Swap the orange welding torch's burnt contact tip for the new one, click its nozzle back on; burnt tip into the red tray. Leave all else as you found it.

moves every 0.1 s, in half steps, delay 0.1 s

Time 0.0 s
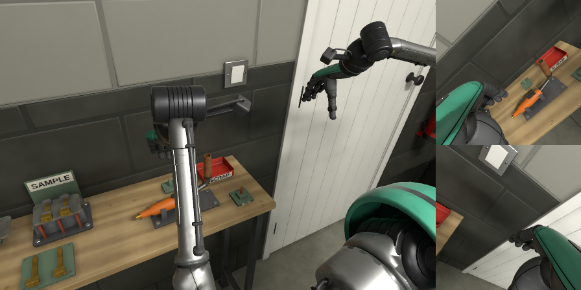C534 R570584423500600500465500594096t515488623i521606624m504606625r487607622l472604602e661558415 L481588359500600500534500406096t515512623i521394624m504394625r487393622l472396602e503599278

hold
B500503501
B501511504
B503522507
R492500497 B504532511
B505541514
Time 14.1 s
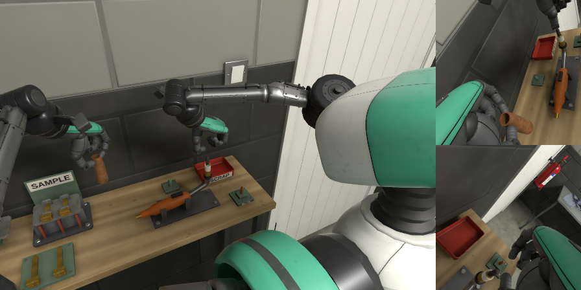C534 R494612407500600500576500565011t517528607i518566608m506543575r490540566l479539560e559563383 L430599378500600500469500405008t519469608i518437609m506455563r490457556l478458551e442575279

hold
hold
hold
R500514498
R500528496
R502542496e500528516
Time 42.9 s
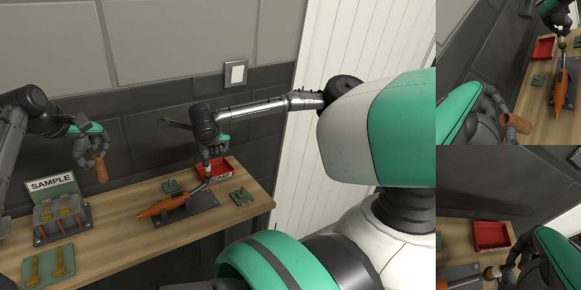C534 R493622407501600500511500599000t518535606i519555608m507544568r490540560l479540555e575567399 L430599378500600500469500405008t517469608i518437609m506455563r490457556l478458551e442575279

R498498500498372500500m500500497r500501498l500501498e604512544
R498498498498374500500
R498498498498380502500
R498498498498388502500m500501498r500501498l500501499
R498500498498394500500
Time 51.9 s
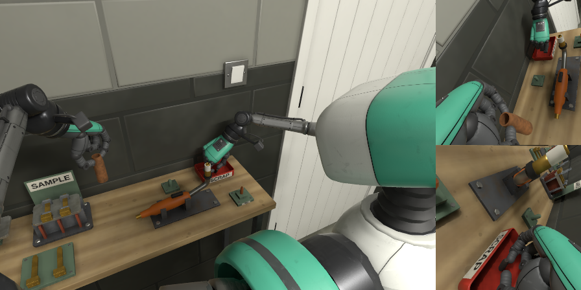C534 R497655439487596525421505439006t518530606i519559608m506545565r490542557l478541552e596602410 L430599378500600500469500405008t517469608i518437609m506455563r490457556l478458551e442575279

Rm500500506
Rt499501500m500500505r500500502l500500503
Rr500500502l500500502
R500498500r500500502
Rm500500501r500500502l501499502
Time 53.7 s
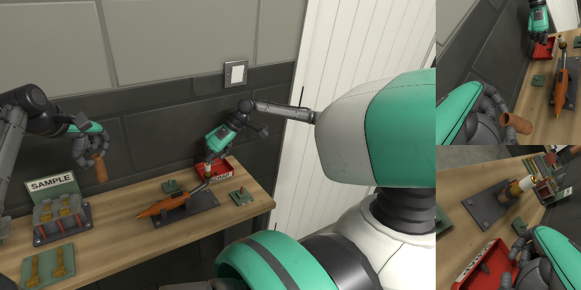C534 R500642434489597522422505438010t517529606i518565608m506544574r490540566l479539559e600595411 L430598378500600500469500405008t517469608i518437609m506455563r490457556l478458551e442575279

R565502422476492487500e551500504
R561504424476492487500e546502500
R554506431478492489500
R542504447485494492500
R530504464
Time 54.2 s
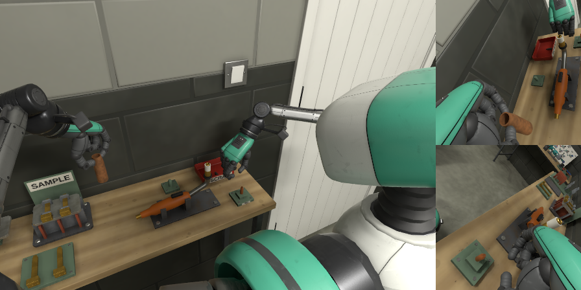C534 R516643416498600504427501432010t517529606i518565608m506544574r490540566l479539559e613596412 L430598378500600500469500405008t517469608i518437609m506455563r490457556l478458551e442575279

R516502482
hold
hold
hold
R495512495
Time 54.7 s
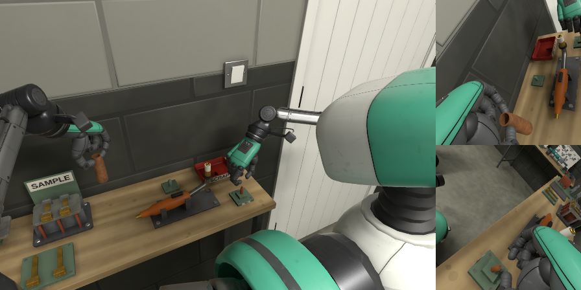C534 R520643411500600501428500431010t517529606i518565608m506544574r490540566l479539559e617597412 L430599378500600500469500405008t517469608i518437609m506455563r490457556l478458551e442575279

R491524491
R491538491
R494540497
R498538498500500500500
R500530498
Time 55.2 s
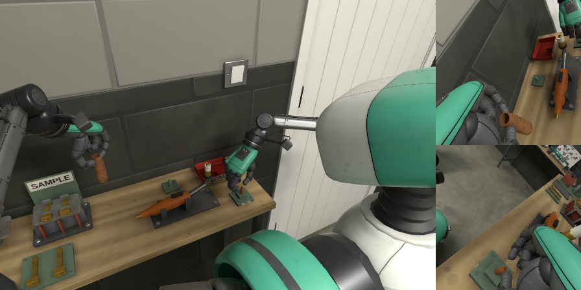C534 R518650409500600500428500431010t517529606i518565608m506544574r490540566l479539559e615600411 L430599378500600500469500405008t517469608i518437609m506455563r490457556l478458551e442575279

R502518500e500502500
hold
hold
Rt500503500i500497500
Rt500505500i500494500
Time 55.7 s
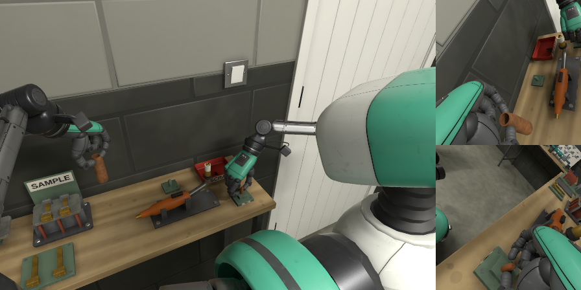C534 R518654409500600500428500431010t517529606i518565608m506544574r490540566l479539559e615601411 L430599378500600500469500405008t517469608i518437609m506455563r490457556l478458551e442575279

hold
Ri501494500
Rt500502500i501494500
Ri501494500
Rt500499499i500498498
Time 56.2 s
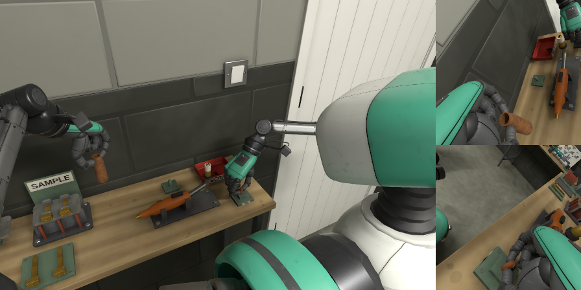C534 R518654409500600500428500431001t517534607i519557609m506544574r490540566l479539559e615601411 L430599378500600500469500405008t517469608i518437609m506455563r490457556l478458551e442575279

Rt501503498i501497497m500500498r500500499l500500499
Rt501506496i501495496m500500497r500500497l500500497
Rt501507496i501494497m500500497l501500497
Rt501508497i501493497m500500497r500500497
Rm500500497r500500497l501501497
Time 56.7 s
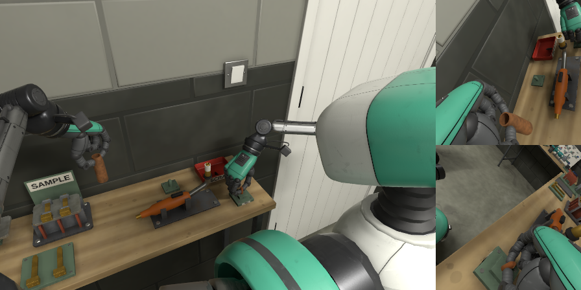C534 R518654409500600500428500431000t517535605i519555607m506544571r490540563l479539557e615601411 L430599378500600500469500405008t517469608i518437609m506455563r490457556l478458551e442575279

Rm500500497
Rm500500497r500500497l500500498
Rt501507496m500500497r500501497l500500498
hold
R500494498m500500497r500501498l500501498
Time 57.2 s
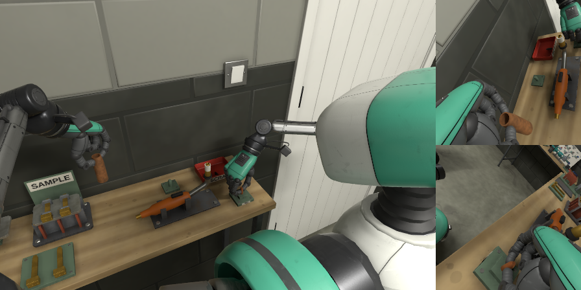C534 R518654409500600500428500431000t517535606i519555608m506544567r490540559l479540554e615601411 L430599378500600500469500405008t517469608i518437609m506455563r490457556l478458551e442575279

R500486498
R500470500500498500500
R500454500m500501499r499501499l500501499
R500434500500494500500
R500414498500486500500e488466503
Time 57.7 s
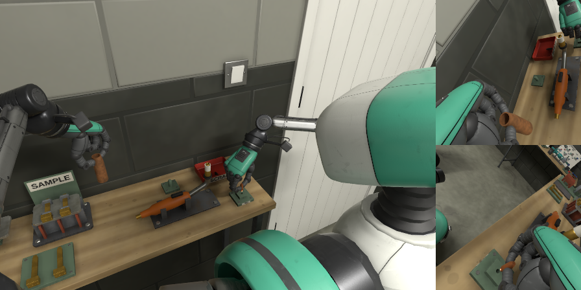C534 R518649409500600500428500430000t517535606i519555608m506544564r490541557l479541551e615599412 L430599378500600500469500405008t517469608i518437609m506455563r490457556l478458551e442575279

R500398500498480500500r500502499e478456505
R500392500498480500500
R488396499500480500500
R467402496500478500500
R441426493500478498500
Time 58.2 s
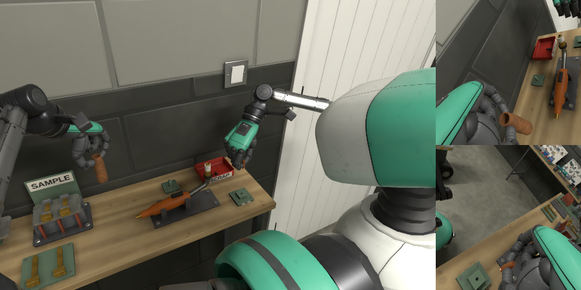C534 R517625409499600500439500421000t517535606i519555608m506545563r490543556l478541551e610590412 L430599378500600500469500405008t517469608i518437609m506455563r490457556l478458551e442575279

R416456490500478498500e389468479
R402484488500480498500e379476466
R402496490500484500500e380482456
R422508491502490502500
R455520495
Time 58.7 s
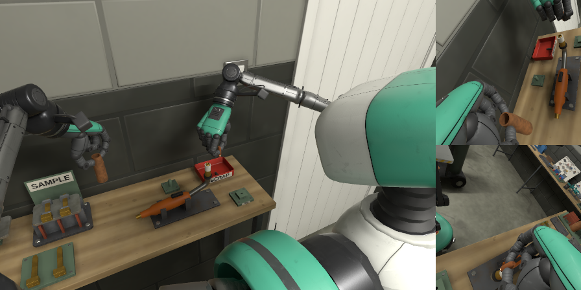C534 R498615407501600499454499411000t517535606i519555608m506545563r490543556l478541551e583583406 L430599378500600500469500405008t517469608i518437609m506455563r490457556l478458551e442575279

R482524498
hold
R500504502500500500500
hold
hold
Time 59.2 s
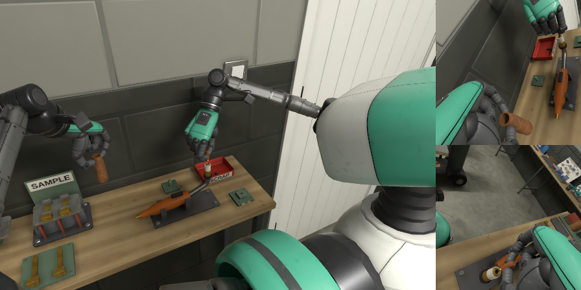C534 R491618406500600500456500410000t517535606i519555608m506545563r490543556l478541551e576584403 L430599378500600500469500405008t517469608i518437609m506455563r490457556l478458551e442575279

hold
R502502502497500504500
R504506503491500507500
R504510503489500509500
R502510502491500507500
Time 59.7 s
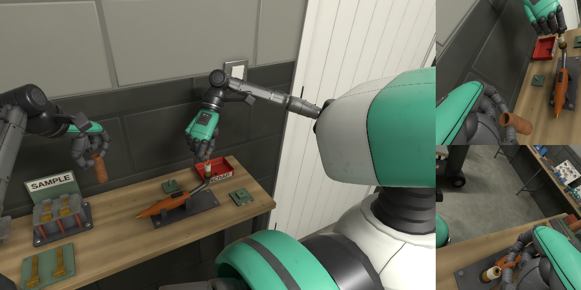C534 R492619407498600497456496410000t517535606i519555608m506545563r490543556l478541551e577585403 L430599378500600500469500405008t517469608i518437609m506455563r490457556l478458551e442575279

R502510500495500505500
R502508500
R500508498
R500508500
R500510500
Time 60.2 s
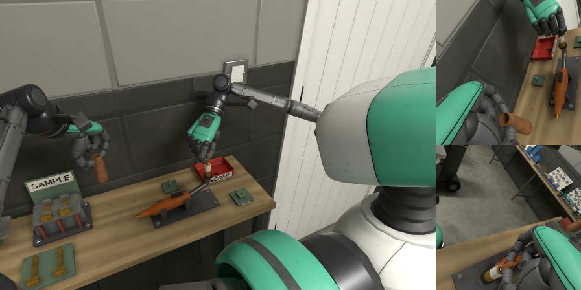C534 R492621407494600493456491411000t517535606i519555608m506545563r490543556l478541551e578588404 L430599378500600500469500405008t517469608i518437609m506455563r490457556l478458551e442575279

R502508500
R502498500
hold
hold
hold
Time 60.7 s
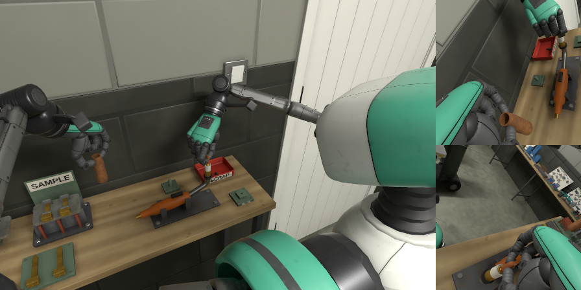C534 R491622407494600493456491410000t517535606i519555608m506545563r490543556l478541551e578588404 L430599378500600500469500405008t517469608i518437609m506455563r490457556l478458551e442575279

Lt504473481
hold
R502500500500514500500
R502502502500556496500
R504504502497596492500e604500540
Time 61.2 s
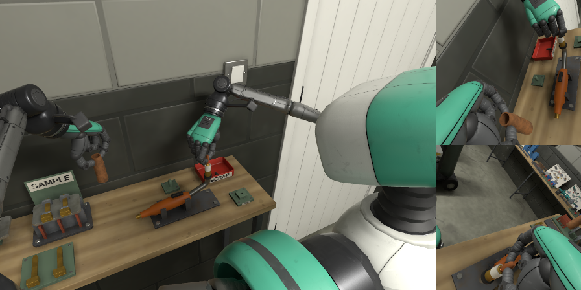C534 R491622407494600493450491414000t517535606i519555608m506545563r490543556l478541551e579589405 L430599378500600500469500405008t518469608i518437609m506455563r490457556l478458551e442575279

R504504502497614490500
R504502502497614492500e593458521
R504502500497608494500e567436508
R506502499497604494500
R506502497497600494500
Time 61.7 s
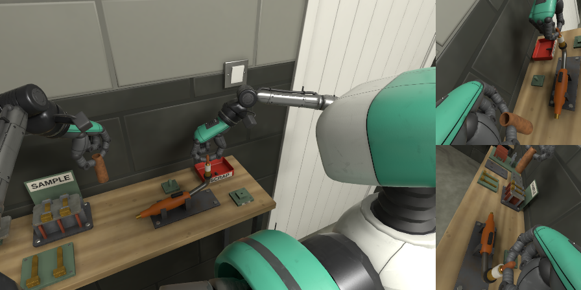C534 R492622407496600495401496489000t517535605i519555608m506545563r490543556l478541551e601582411 L430598378500600500469500405008t518469608i518437609m506455563r490457556l478458551e442575279

R506502497499600494500t503507497i501492496
R504502498501600494500
R503502496501606494500
R505502495501616494500
R505502495501626494500
